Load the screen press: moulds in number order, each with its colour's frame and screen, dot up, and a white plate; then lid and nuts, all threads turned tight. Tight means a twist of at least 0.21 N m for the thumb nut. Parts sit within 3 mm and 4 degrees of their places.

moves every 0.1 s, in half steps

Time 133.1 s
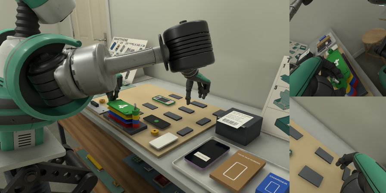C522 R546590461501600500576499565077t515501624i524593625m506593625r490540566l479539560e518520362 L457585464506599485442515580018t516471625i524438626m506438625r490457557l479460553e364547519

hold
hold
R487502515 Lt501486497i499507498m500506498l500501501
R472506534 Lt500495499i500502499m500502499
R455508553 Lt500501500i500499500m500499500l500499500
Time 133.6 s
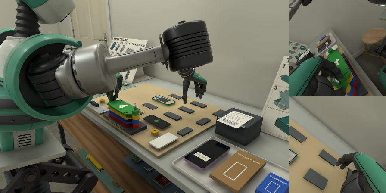C522 R542591465501600500576499565077t515501624i524593625m506593625r490540566l479539560e518520365 L457585464506599486442515580020t516471625i524437626m507437625r490457557l478461554e364547519

R443510567e493498567 L500496500499498502500t500501500i500499500m500499500l500499500
R438512573e488498576 L503482503499494502500t500502500i499499500m500498500
R437512575e484500578 L506468505502488501500t500502500i500498500m500498500l501500500
R437514575 L511474512502478501500t500505500i500493500m500495500r500501501l501500501
R437514575 L513488519500468503500t500506500i500492500m500493500r500500503l501501502
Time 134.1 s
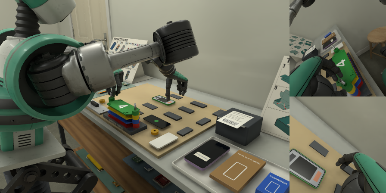C522 R526595485501600500576499565077t515501624i524593625m506593625r490540566l479539560e515521385 L459580465507599487432514572029t515476625i524431626m507433625r490458557l479460554e364545519

R440512575 L508498525500464503500t500504499m500494500r500502506l501502503
R443514567502500501500e469512571 L500504528502464504500i500498499r500501503
R456516549 L490506533503464503500r500500502l500500502
R471516531500500500500 L483508538503464503500r500500502
R488512514 L479510540502462504500l500500501
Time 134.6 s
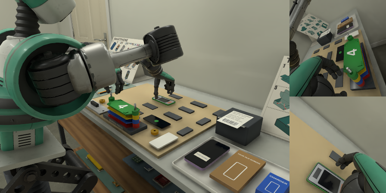C522 R514599499500600500576500565078t515501624i524593625m506593625r490540566l479539560e508524401 L457582475508599490411511545036t515479624i524428625m507428625r490459563l478462557e355542518

L478512542502462504500r500500502l501500502
L476512540502464504500r500500502
L476510540502464504500l500499501
L478510542502464504500l500499501
L477510543503464503500r500501501
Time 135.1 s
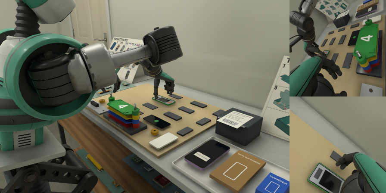C522 R515599499501600500576500565078t515501624i524593625m506593625r490540566l479539560e508525401 L451585486507600494401508512036t515479624i524428625m507428625r490459565l479461559e343539513

L478510542503464503500
L478510542502464504500r500501501
L478510542502464504500
L477510543502464504500
L477510543503464505500
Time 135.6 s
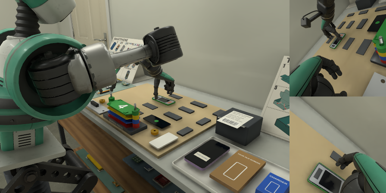C522 R515599499501600500576500565078t515501624i524593625m506593625r490540566l479539560e508525401 L445588498506600498402505479036t515479624i524428625m507428625r490460566l479461560e335536509

L478510542503464505500
L478510542502464504500
L478512542502464504500
L478510542502464504500
L479510540502466504500
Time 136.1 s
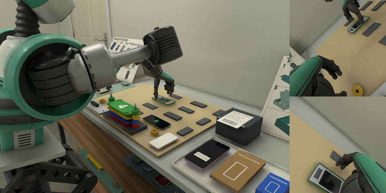C522 R515599499501600500576500565078t515501624i524593625m506593625r490540566l479539560e508525401 L439590509502600500415502448036t515479624i524428625m507428625r490460566l479461560e332535507

L483508533503472503500
L489506522502480501500
L494502510502490501500
hold
hold
L501498498500500500500
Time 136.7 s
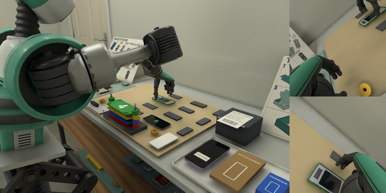C522 R515599499501600500576500565078t515501624i524593625m506593625r490540566l479539560e508525401 L437592514501600502422502437036t515479624i524428625m507428625r490460566l479461560e332535507

R500502500t500502500i500497500m500497500
R501512498t500505500i500495500m500495500
R503522497500498503500i500495500m500495500 L500500500
R504526498t500505500i500495500m500495500
R503524500500500500500t500504500i500495500m500495500
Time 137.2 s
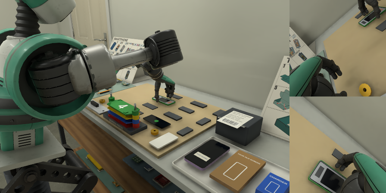C522 R515604499499600500575501566065t515506624i524586625m506586625r490540566l479539560e508527401 L437592514501600502422502437036t515479624i524428625m507428625r490460566l479461560e332535507

R500514500t500504500i500495500m500495500
Rt500504500i500495500m500495500
Rt500504500i500495500m500495500
Rt500504500i500495500m500495500
Rt500504500i500495500m500495500
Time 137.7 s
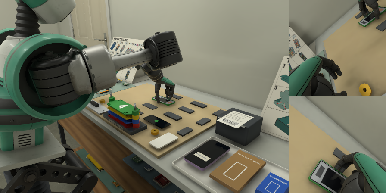C522 R515605499500600500575500566053t515511624i524579625m506579625r490540566l479539560e508528402 L437592514501600502422502437036t515479624i524428625m507428625r490460566l479461560e332535507

Rt500501500i499500500m500499500
Rt500505500i499499500m500499500r500500499l500500499
Rt501510499i499497500m500497499r500500497l500500497
Rt501513499i500495500m500495499
Rt501511499i500494499r500500497l501500497
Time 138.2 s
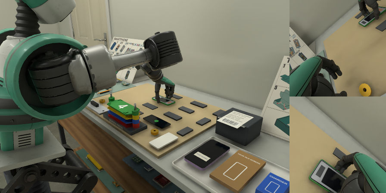C522 R515605499500600500575500566052t515513624i524579626m506579625r490540563l479539557e508528402 L437592514501600502422502437036t515479624i524428625m507428625r490460566l479461560e332535507

Rt500512499i500492499m500493499r500500497l501501497
Rr500500497
R497496497r500500497l500500498
R491482489r500500497l500500498
R481464479
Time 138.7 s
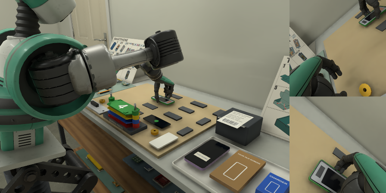C522 R514603497500600500575500566051t515512624i524578625m506578626r491540559l479540553e508527401 L437592514501600502422502437036t515479624i524428625m507428625r490460566l479461560e332535507

R465458457e513460466
R448462438i499494499r500501498l500501499e515456458
R439464427e516460450
R436466424e513468453
R436464424r499501499l500501499e509466455
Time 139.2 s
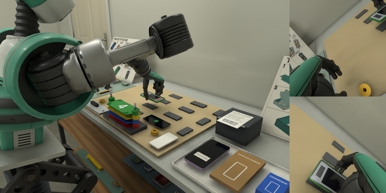C522 R499593480500600500575500566051t515512624i524578625m506578626r491541557l479541552e512517389 L437592514501600502422502437036t515479624i524428625m507428625r490460566l479461560e332534507

R434468423e508468457
R434466423e501472462
R434468423r500502499e503474463
R436468424e499472467
R434470423
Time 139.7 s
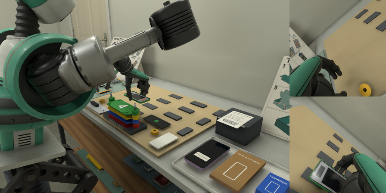C522 R482584460500600500576500565051t515512624i524578625m506578626r490543556l478541551e513509379 L437591514501600502422502437036t515479624i524428625m507428625r490460566l479461560e332535507

R434478423
R437488429498500499500
R453506447
R472518468e497500510
R486516486e497500510
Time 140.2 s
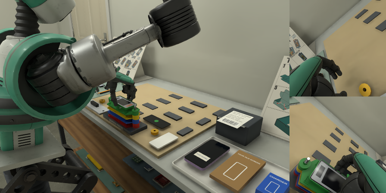C522 R470585446500600500576500565051t515512624i524578625m506578626r490543556l478541551e513507377 L437592514501600502422502437036t515479624i524428625m507428625r490460566l479461560e332535507

hold
hold
hold
R500506500496500502500
R503512500
R503510500497502500500
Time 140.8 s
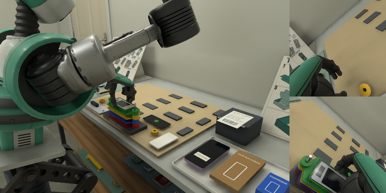C522 R470586445499600498576502565051t515512624i524578625m506578626r490543556l478541551e513508378 L437592514501600502422502437036t515479624i524428625m507428625r490460566l479461560e332535507

hold
hold
hold
hold
Rt500506500i500497500m500497499
Rt500501500i500499500m500499500
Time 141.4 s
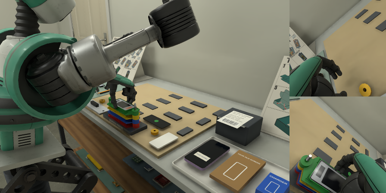C522 R470587445500600497576502565052t515512625i524578625m506578626r490543556l478541551e513508378 L437592514501600502422502437036t515479624i524428625m507428625r490460566l479461560e332535507

Rt500499500i500501500m500501500
Rt500499500i500502500m500502500
Rt500498500i500503500m500503500
Rt500498500i500503500m500503500
Ri500504500m500505500r500499502l500499502
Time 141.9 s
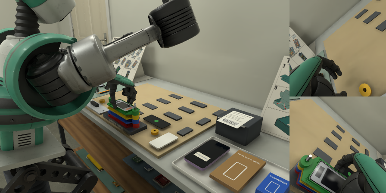C522 R470587445500600497576502565058t515509625i524582625m506581626r490543556l478541551e513508378 L437592514501600502422502437036t515479624i524428625m507428625r490460566l479461560e332535507

Rr500498506l500499503
Rm500502500r500499504l501497504
Rt500501500r500497504l501499505
Rr500498504
Rl500500503
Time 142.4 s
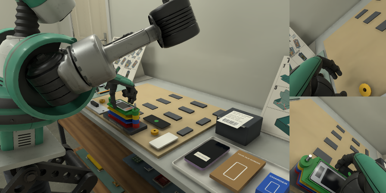C522 R470587445500600497576502565061t515509625i524584625m506585626r490539563l479539557e513508378 L437592514501600502422502437036t515479624i524428625m507428625r490460566l479461560e332535507

hold
R508494499t500494500i500506500m500506500r500501502l500500502
R524482499t500493500i500507500m500507500
R545474499
R568470500
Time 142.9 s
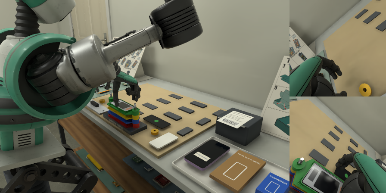C522 R475583446500600497576502565073t515503625i524591625m506591626r490540566l478539560e514508372 L437592514501600502422502437036t515479624i524428625m507428625r490460566l479461560e332535507

R584474497e508506423
R592484497501500498500e506508421
R585506496
R573538491503500500500
R556564487
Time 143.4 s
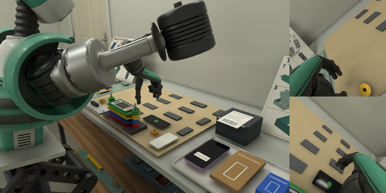C522 R497583445500600499576501565074t515502625i524591625m506592626r490540566l478539560e516513355 L437592514501600502422502437036t515479624i524428625m507428625r490460566l479461560e332535507

R539576488501500498500
R523572491e507528498
R512556492501500498500
R505532497
R501514498
